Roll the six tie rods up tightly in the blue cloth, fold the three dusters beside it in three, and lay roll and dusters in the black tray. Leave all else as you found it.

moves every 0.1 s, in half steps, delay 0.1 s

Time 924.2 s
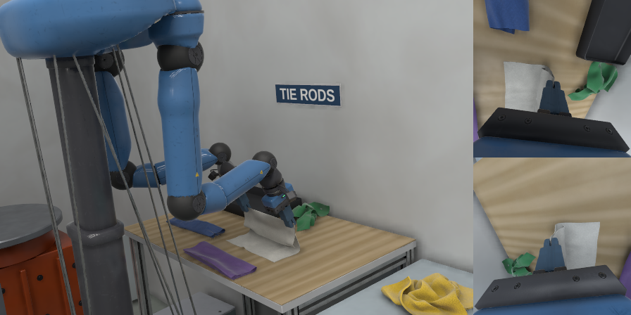C512 R533649657529593523427537443002e463600584 L498649705530593523573463557002e403601676

hold
hold
hold
hold
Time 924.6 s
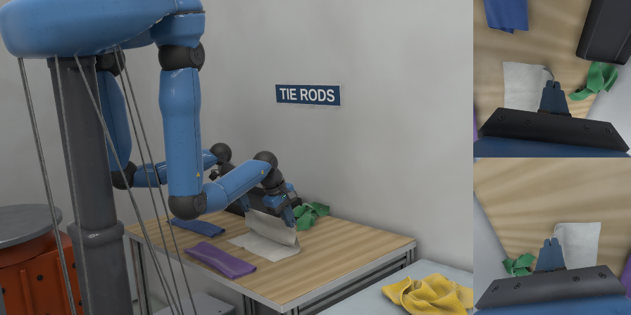C512 R533649658529593523427537443002e463601584 L499649705530593523573463557002e403601676

hold
hold
R492506494504500495500 L494506495504500495500
R482512487507500490500 L483512488508500492500
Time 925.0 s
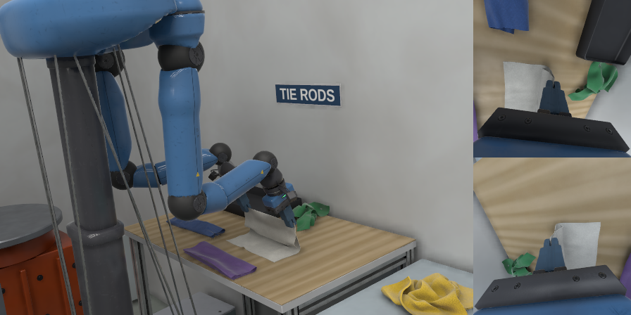C512 R533649658530593523427538443002e463601584 L499649705530593523573462557002e403601676

R477514483507500490500 L479514484509500491500
R477512483509500491500 L477514483508500488500
R479514484509500489500 L479514484508500488500
R481516485508500488500 L481514485507500490500
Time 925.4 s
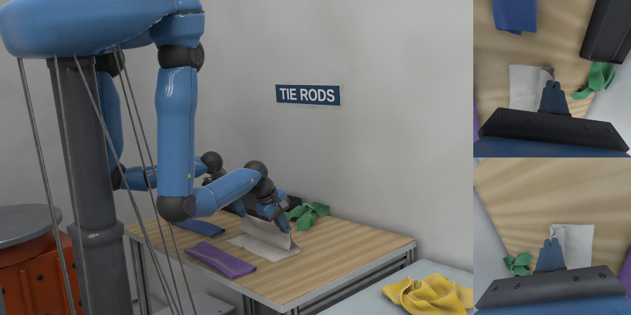C512 R528652654536589529430546446002e457599576 L494653702537588529570453554002e394601675

R482518487507500490500 L483516488507500490500
R483518488508500492500 L485518489507500490500
R487518490508500492500 L487518490506500492500
R487516490506500492500 L487518490506500492500
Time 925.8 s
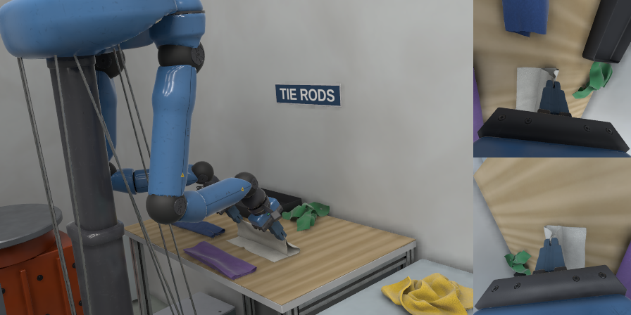C512 R524657651542584533433554449002e452597569 L490656699543584533566446552002e386600675

R489516491506500492500 L488518492508500492500
R489518491506500492500 L488518492507500494500
R490518493506500492500 L491518491505500494500
R490520493505500494500 L491518491506500492500
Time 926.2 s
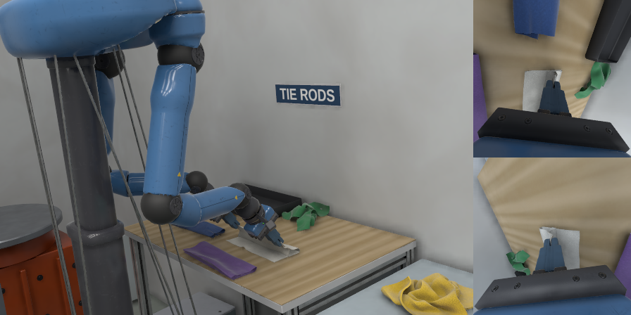C512 R522660649548580537437560451002e450595564 L488660697547580537563440549002e382599676

R490518493506500492500 L490518493506500492500
R491518491506500492500 L488520492505500494500
R489518491505500494500 L491518491505500494500
R489518491505500494500 L490518493506500492500
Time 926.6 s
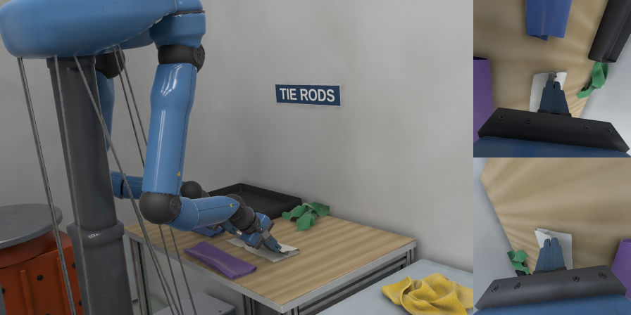C512 R519665647552575540441566454002e450593560 L486665695552575541559434546002e379598678

R490518493506500492500 L490518493506500492500
R492518494505500494500 L490518493505502494500
R494510495503500497500 L494510495
L499502497501500498500
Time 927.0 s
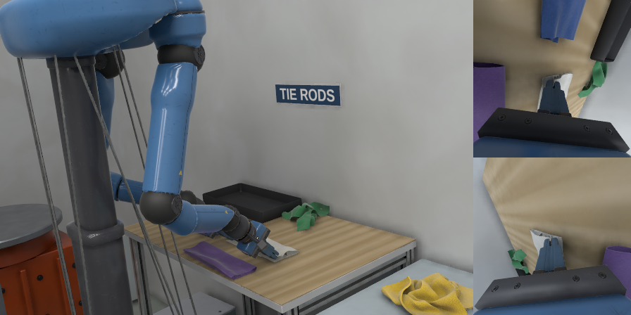C512 R517669646556571543444570456002e451592557 L484669694556571543556429543002e378597680

R500500500 L500500500
hold
hold
hold
R508486506497500503500 L508486506496500505500
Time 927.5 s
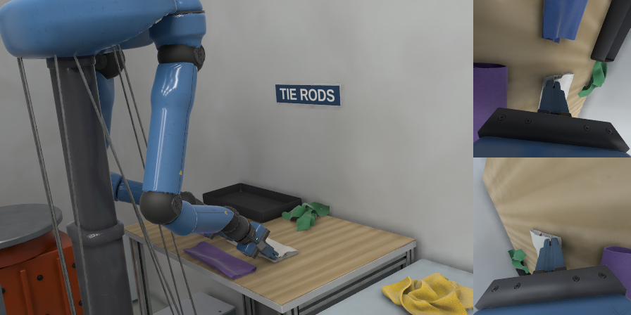C512 R517669646556571543444570457002e451592557 L484669694556571543556429543002e377597680

R515474511494500508500 L515472511494500508500
R518468514493500510500 L518468513493500510500
R519468515491500509500 L519468515491500511500
R521468516491500511500 L521466516491500511500
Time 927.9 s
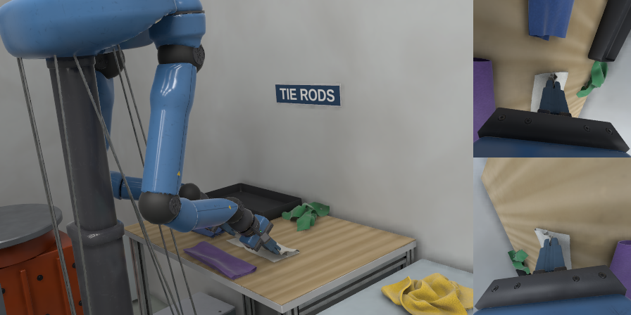C512 R520664648552575541440566454002e450593560 L486664696552575540560434546002e379598678

R519468515491500511500 L521468516493500510500
R521468516491500511500 L521470516492500512500
R523472517490500513500 L523472517490500513500
R526476520490500513500 L526474520490498513500
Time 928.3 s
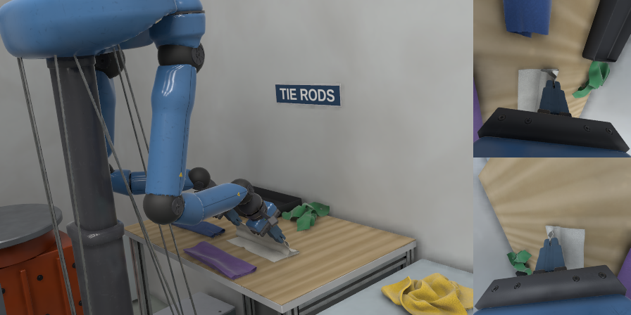C512 R524657651545582535435557450002e452596567 L491657699545582535565443550002e385599675

R528478521490500513500 L526478520492498514500
R528478521490500513500 L526480520490500513500
R524482519490500513500 L524484519490500513500
R511500509495500506500 L513500510
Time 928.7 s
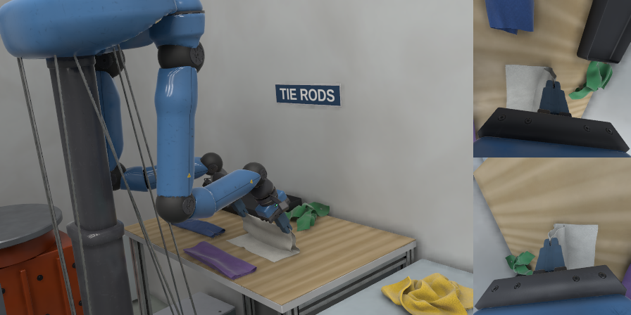C512 R530652656537588529430547446002e458599577 L496652704537588528570453554002e396601675

R500516500500500500500 L500516500500500500500
R494522495504500495500 L494522495504500495500
R490522493504500495500 L491522491505500494500
R489522491504500495500 L489520491505500494500
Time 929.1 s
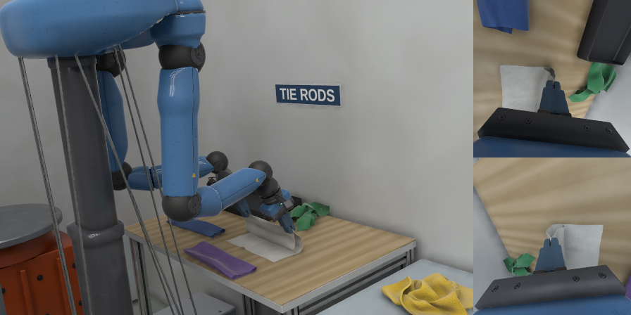C512 R531654657535589528430545445002e459600579 L498654705535589528571455555002e398601675

R489520491505500494500 L488518492505500494500
R487516490506500492500 L487516490505500494500
R485512489506500492500 L485514489506500492500
R484512486506500492500 L483512488507500490500
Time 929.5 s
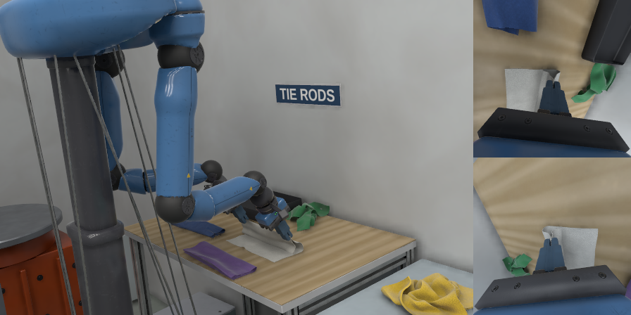C512 R529659655540586531432550447002e456599575 L495659703540586531568450553002e393600675

R482512486507500490500 L482512486506500492500
R482510487509500491500 L482510487506500492500
R483510488508500492500 L483510488507500490500
R485514489506500492500 L485512489507500490500
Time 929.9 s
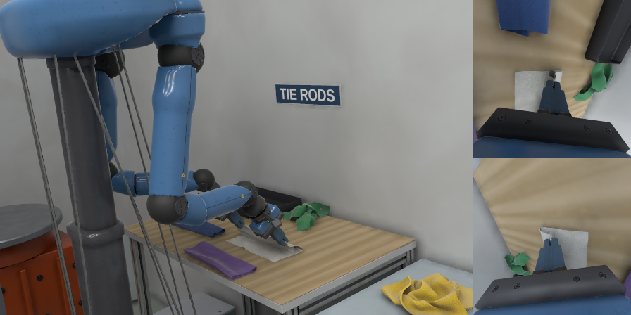C512 R525661652546582536436558450002e452596568 L492661700545582535565443550002e386600675

R485514489506500492500 L486514487506500492500
R486514487506500492500 L483516488505500494500
R485514489506500492500 L485514489505500494500
R483514488506500492500 L486514487506500492500
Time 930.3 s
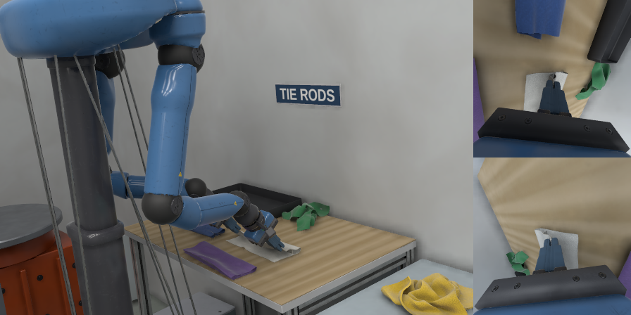C512 R522664650551577539439564453002e451594563 L488664697550577539561436547002e381598677

R483514488505500494500 L483516488506502492500
R486514487505500494500 L485514489505502494500
R487514490505500494500 L487512490505500494500
R492508494504500495500 L492508494
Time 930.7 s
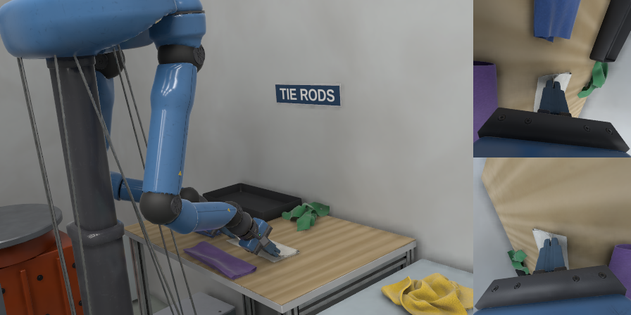C512 R518668647555572542443569455002e451593558 L485668695555572542557431544002e378598679

hold
L500500500
R500500500
R500500500500500500510 L500500500500500500510
R500498500500500500506 L502498501500500500506
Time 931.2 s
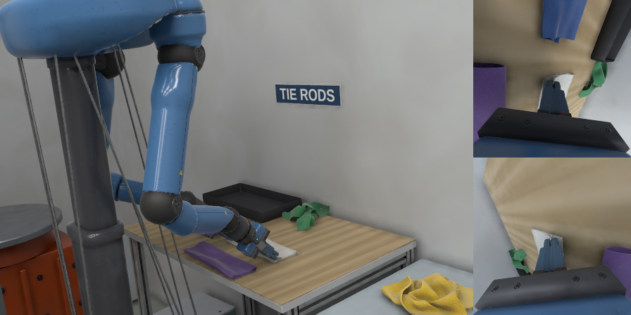C512 R517669646556571543444571457002e451592557 L484669694556571543556430543002e377597680

R502496501500500500513 L502496501500500500513
R502494501 L502494501
R502494501500500500509 L502494501500500500511
R500492500 L500492500
